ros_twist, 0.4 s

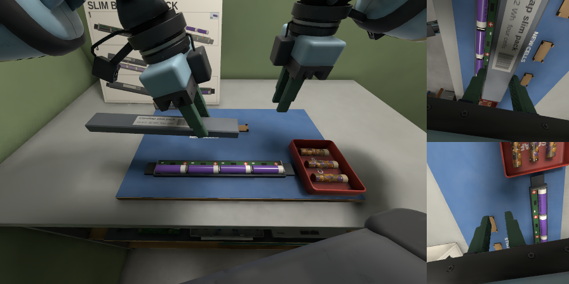R 465 -215 131, 1 0 -100, -97 23 -1, 24. L 444 -41 125, -8 -30 -95, 96 -27 0, 39. Base. Head -13 49. Camera 238 -17 302, 64 -14 -75, -22 -98 0

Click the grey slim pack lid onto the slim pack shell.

right_twist: {linear: {x: 0.031, y: -0.157, z: 0.021}, angular: {x: 0.00, y: 0.00, z: 0.00}}
right_gripper: {position: 0.024}
left_twist: {linear: {x: -0.117, y: -0.184, z: -0.075}, angular: {x: -0.03, y: 0.01, z: 0.06}}
left_gripper: {position: 0.026}
cmd_vel: {linear: {x: 0.000, y: 0.000}, angular: {z: 0.000}}
head: {pan: 0.00, tilt: 0.00}
